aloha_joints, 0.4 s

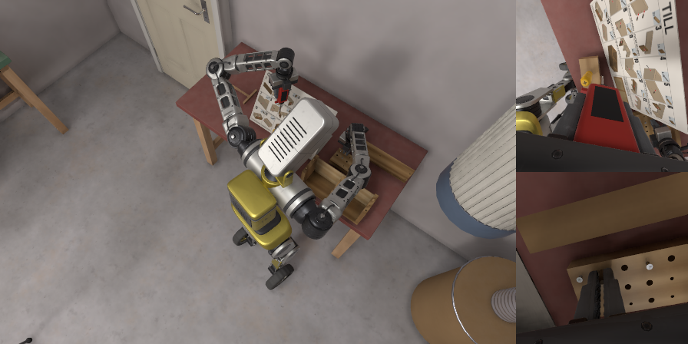R joints 75 -7 -102 38 -92 72 34, 535 21 55, 0 0 -100, 22 -97 0, 6. L joints 132 71 -100 117 116 -111 123, 326 308 400, -2 2 -100, 96 -29 -2, 42. Torso joints 476. Base. Camera -313 -388 1580, 25 35 -90, 79 -61 -2
[2.297, 1.231, -1.750, 2.037, 2.027, -1.933, 2.141, 0.38, 1.313, -0.121, -1.773, 0.666, -1.598, 1.261, 0.591, 0.06, 0.476, 0.000, 0.000, 0.000]

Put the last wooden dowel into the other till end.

[2.299, 1.230, -1.749, 2.036, 2.029, -1.934, 2.142, 0.29, 1.472, 0.131, -1.747, 1.124, -1.579, 1.353, 0.746, 0.00, 0.476, 0.000, 0.000, 0.000]
